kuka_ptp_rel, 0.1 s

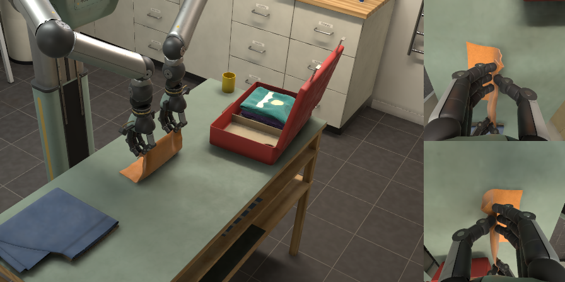R joints 87 31 -118 100 -61 -8 -23, 479 -172 129, 0 -1 -100, -100 -2 0, 1, tips 0 -6 143, 23 5 145, 0 12 147, -23 6 145. L joints 89 4 -121 87 -59 0 -5, 480 -4 130, 0 0 -100, 100 1 0, 1, tips 0 8 143, 23 -5 144, 0 -11 146, -23 -6 145. Torso joints 897. Base. Camera 1453 -1243 1190, -45 68 -58, 82 57 5

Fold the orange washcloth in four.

R: PTP_REL {A1 -0.46, A2 -0.43, A3 -0.11, A4 -1.25, A5 0.41, A6 0.17, A7 -0.69}
R: GRIP(0.4)
L: PTP_REL {A1 -0.55, A2 -0.34, A3 -0.32, A4 -1.43, A5 0.37, A6 0.23, A7 -0.85}
L: GRIP(0.0)
